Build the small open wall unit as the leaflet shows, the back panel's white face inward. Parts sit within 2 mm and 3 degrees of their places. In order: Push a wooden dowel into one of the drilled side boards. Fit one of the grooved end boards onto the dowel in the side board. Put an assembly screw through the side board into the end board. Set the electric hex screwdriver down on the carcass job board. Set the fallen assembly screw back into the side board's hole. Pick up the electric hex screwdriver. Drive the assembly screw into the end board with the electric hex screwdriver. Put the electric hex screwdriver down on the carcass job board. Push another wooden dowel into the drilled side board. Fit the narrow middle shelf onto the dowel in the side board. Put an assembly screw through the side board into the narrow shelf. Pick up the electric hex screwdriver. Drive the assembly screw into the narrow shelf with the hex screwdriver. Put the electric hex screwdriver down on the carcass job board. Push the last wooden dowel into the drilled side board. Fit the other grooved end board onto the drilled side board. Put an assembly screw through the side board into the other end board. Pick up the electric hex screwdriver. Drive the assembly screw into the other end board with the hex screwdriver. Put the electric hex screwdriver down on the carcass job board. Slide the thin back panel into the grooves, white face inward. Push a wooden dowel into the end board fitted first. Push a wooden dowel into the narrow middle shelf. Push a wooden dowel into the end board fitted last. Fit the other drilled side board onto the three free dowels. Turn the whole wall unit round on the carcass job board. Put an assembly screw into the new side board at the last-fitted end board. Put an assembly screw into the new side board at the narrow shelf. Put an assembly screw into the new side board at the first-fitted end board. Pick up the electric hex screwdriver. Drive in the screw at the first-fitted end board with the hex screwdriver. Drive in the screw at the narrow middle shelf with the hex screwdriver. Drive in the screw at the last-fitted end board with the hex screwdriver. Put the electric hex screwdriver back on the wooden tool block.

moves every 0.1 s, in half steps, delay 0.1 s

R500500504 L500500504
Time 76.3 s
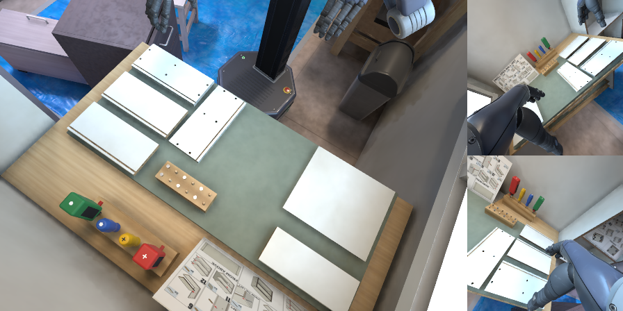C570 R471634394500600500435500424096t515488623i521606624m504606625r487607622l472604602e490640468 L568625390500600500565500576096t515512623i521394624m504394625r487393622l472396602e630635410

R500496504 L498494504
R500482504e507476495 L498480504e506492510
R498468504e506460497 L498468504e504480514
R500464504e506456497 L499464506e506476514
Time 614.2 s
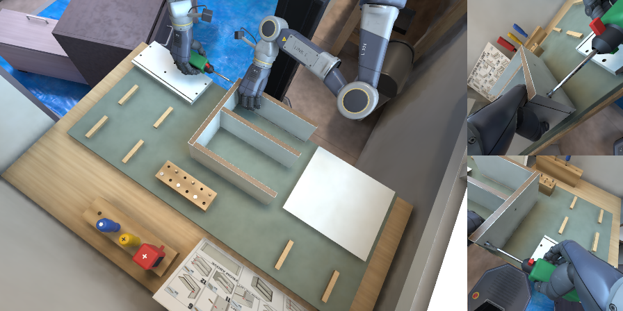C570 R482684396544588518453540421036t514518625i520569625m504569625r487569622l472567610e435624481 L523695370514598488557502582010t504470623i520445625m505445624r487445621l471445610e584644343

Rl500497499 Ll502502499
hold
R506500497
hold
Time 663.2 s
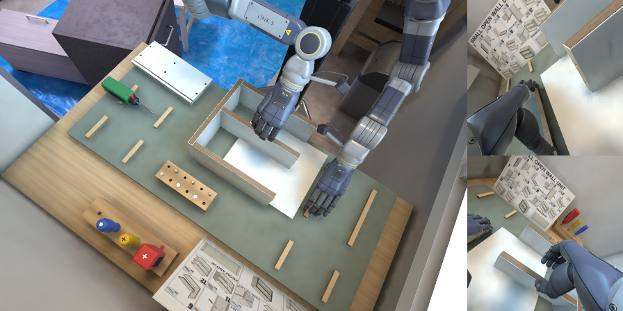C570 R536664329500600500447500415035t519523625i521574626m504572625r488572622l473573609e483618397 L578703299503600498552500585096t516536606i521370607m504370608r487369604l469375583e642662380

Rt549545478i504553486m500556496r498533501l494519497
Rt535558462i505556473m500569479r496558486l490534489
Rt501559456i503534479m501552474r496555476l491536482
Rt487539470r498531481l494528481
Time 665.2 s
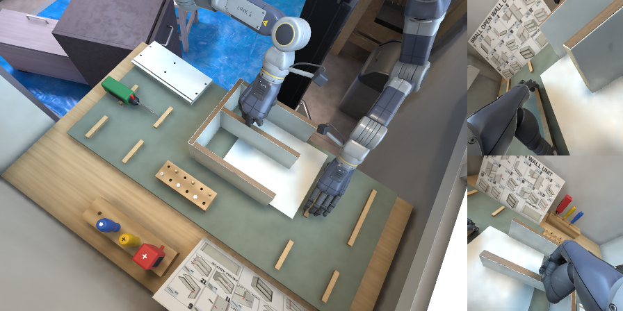C570 R522663336516599499434510425000t521544580i518548625m506543574r490540567l478539560e472622410 L578704299503600498552500585096t516536606i521370607m504370608r487369604l469375583e642662380

R421496547501526473500e464526573
R422496545501526473500e470526575
R425500544502526474500e478524572
R430502542501528476500e488524566
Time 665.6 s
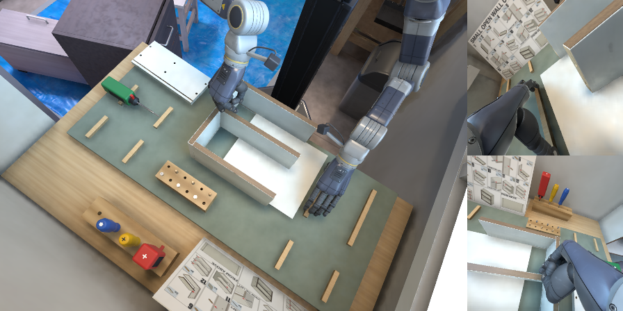C570 R506662345536593495424526440000t521544580i518548625m506543574r490540567l478539560e464629428 L578703299503600498552500585096t516536606i521370607m504370608r487369604l469375583e642662380

R442504537500528475500e495526556 L499500502498500499500
R454508532501526473500e502526548 L498500504497500496500
R461512527501526473500e507526538 L498498504494500490500
R466514525502526474500e510524532 L498500504490500485500
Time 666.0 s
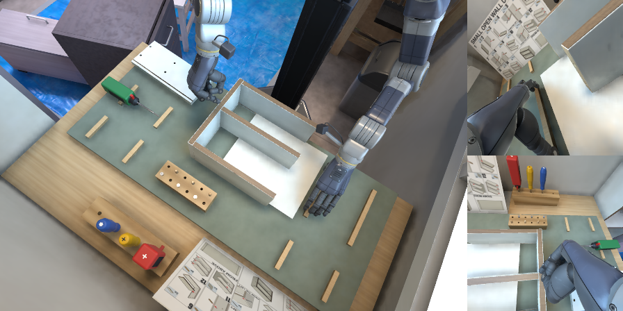C570 R495663351552584486420542457000t521544580i518548625m506543574r490540567l478539560e464635442 L578703299507600496552500585096t516536606i521370607m504370608r487369604l469375583e641663380

R469516524502526474500e514526530 L497502505486500479500
R472520524501526473500e515526531 L498500504482500475500
R478530520501526473500 L497500505481500472500e491502495
R483542516501526476500 L498500504484500475500
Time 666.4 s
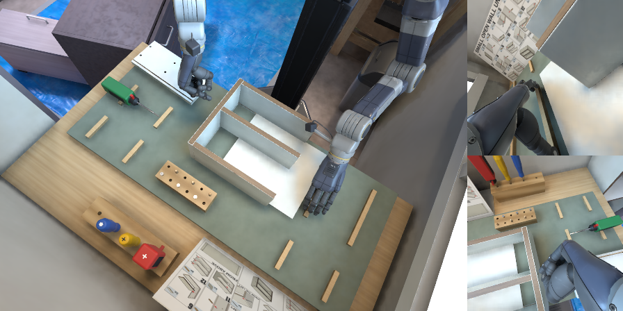C570 R490668355564572475424559474000t521544580i518548625m506543574r490540567l478539560e468642450 L578703299525596484552501585096t516536606i521370607m504370608r487369604l469375583e638664380

R490554511500528475500 L498502504487500482500
R495562509501528473500 L498500504490500488500
R496566507501526473500 L498500504
R496566507501524476500
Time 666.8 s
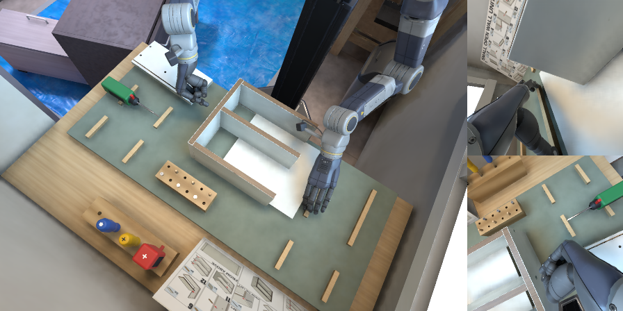C570 R488680356571559461433574489000t521544580i518548625m506543574r490540567l478539560e477651456 L578703299534591477552502585096t516536606i521370607m504370608r487369604l469375583e637664380

R504566502501522480500e534528509
R511564497501518485500e529522504
R514550494500510491500e522516496
R514534494
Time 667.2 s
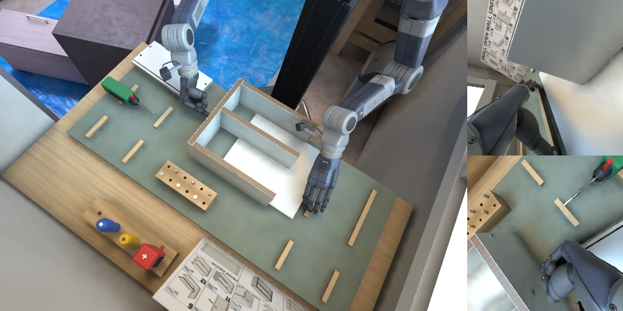C570 R490693355572550452442582498000t521544580i518548625m506543574r490540567l478539560e484656457 L578703299533591477552502585096t516536606i521370607m504370608r487369604l469375583e637664380

R508518497
hold
hold
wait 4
L499502502
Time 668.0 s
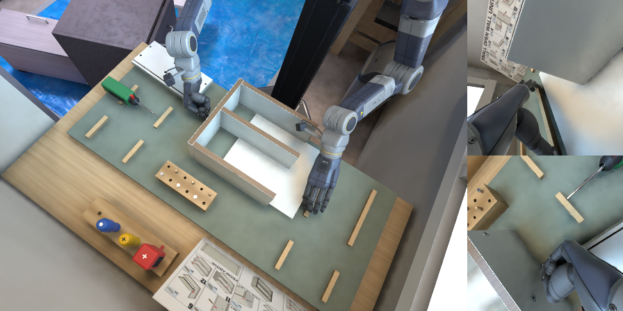C570 R492695354572550452442581498000t521544580i518548625m506543574r490540567l478539560e485657457 L578704299533591477552502585096t516536606i521370607m504370608r487369604l469375583e637664380

hold
L501500503
hold
hold
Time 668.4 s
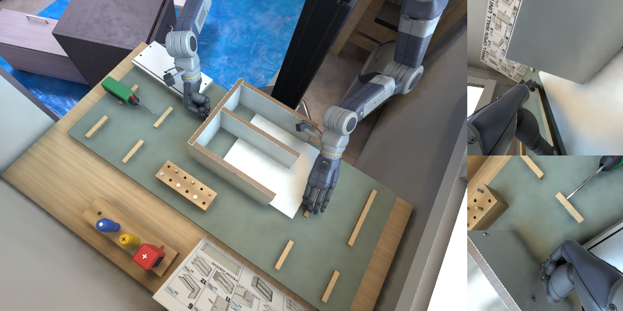C570 R492695354572550452442581498000t521544580i518548625m506543574r490540567l478539560e485657457 L578704299533591477552502585096t516536606i521370607m504370608r487369604l469375583e637664380

R502502501 L498502504
R505502498 L495506504
R507502499 L494508508
R507502499 L491506509
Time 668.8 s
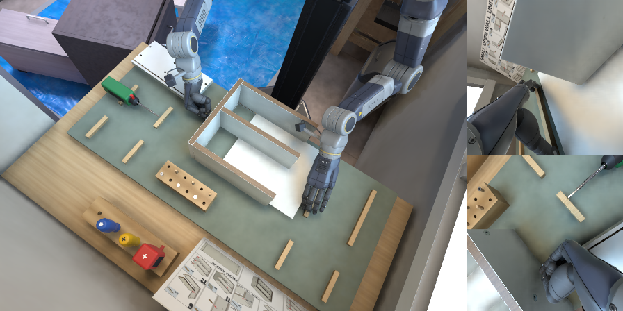C570 R493696354572550452442581498000t521544580i518548625m506543574r490540567l478539560e485657457 L578705300534591477552502585096t516536606i521370607m504370608r487369604l469375583e636664381

L487504511502500501500
L484504514504500505500
L478504516508500511500
L475504516511500517500
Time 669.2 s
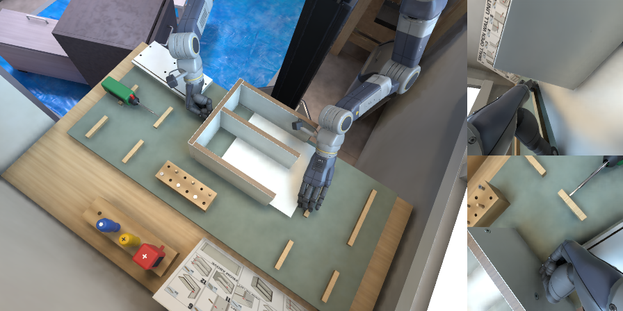C570 R493696353572550452442581498000t521544580i518548625m506543574r490540567l478539560e485657456 L574706302530594481552501585096t515536606i521370607m504370608r487369604l469375583e635665381

L475502518514500521500
L474500520515500524500
L474500520516500525500
L474500520517500527500e510498503
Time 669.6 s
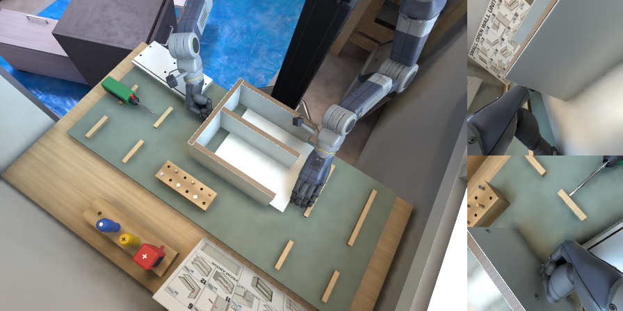C570 R493696353572550452442581498000t521544580i518548625m506543574r490540567l478539560e485657456 L568707306513599492552500585096t515536606i521370607m504370608r487369604l469375583e634665383

L477500517519500528500e511498501
L480500517517500527500e508498502
L481500515515500524500e507498504
L482498513511500517500e504498502
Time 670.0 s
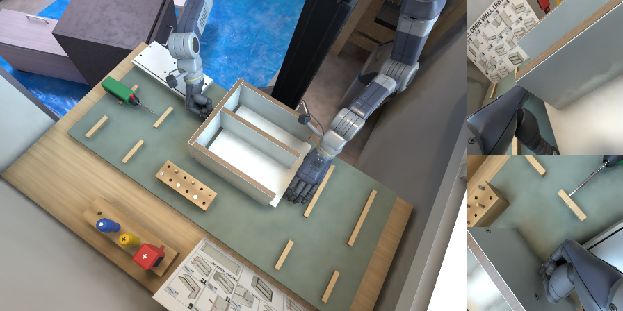C570 R493696353572550452442581498000t521544580i518548625m506543574r490540567l478539560e485657456 L562707310492600505552500585096t515536606i521370607m504370608r487369604l469375583e636665384

L487498511508500511500e502500501
L488500510
R501500503 L491500509501500503500
L490500511
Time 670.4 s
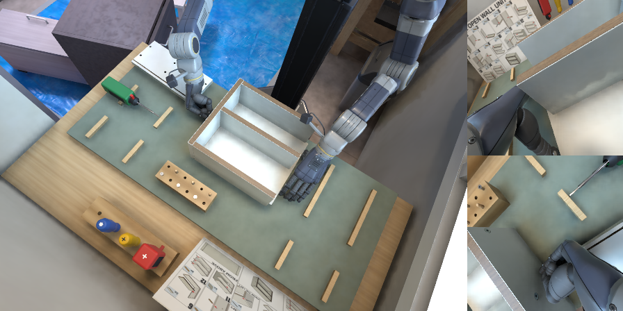C570 R493696353572550452442581498000t521544580i518548625m506543574r490540567l478539560e485657456 L559707312487599508552500585096t515536606i521370607m503370608r487369604l469375583e635666384

R502500501 L491500509502500501500m501500501
R503500499 L489500508502500501500
L492500507
L494500508502500501500
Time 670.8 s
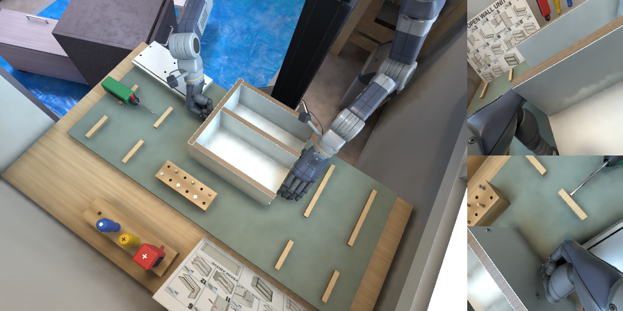C570 R494696353572550452442581498000t521544580i517548625m506543574r490540567l478539560e485657456 L558707312486599509552500585096t513536606i520370607m504369608r487369604l469375583e634666384

L497500505
R498500504 L504498502
R495500506i499500500 L514496494t504501500i502501500m500501500
R491500509 L524496485
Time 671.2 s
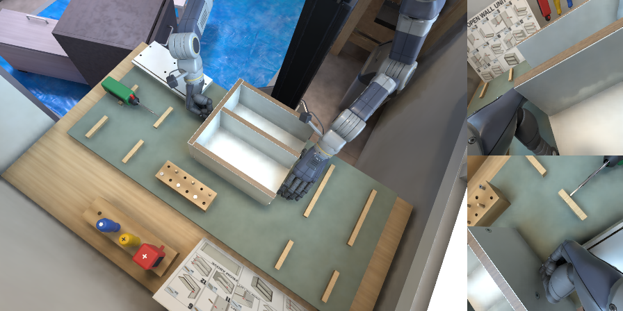C570 R493696353572550452442581498000t521544580i517548625m506543574r490540567l478539560e485657456 L559706312485598510552499585096t514536606i521370607m504369608r487369604l469375583e635666384

R490500511 L525496484t501500500i499500500
R491502509 L520494488t499500500i499499500
L511496497
hold
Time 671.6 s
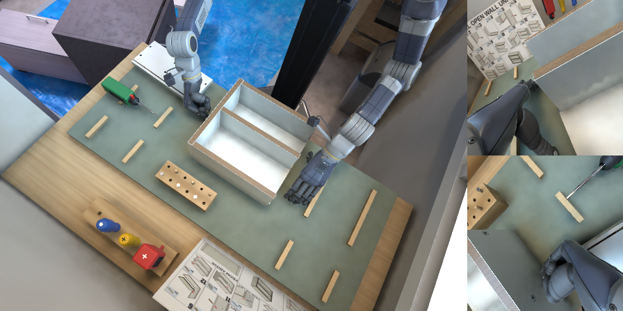C570 R492696354572550452442581498000t521544580i517548625m506543574r490540567l478539560e485657457 L564705309486598510552499585096t516537606i521370607m504370608r487369604l469375583e638665383

hold
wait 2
R496492503 L503484499
R495482502 L506464497
R495476502 L507438495498504499500
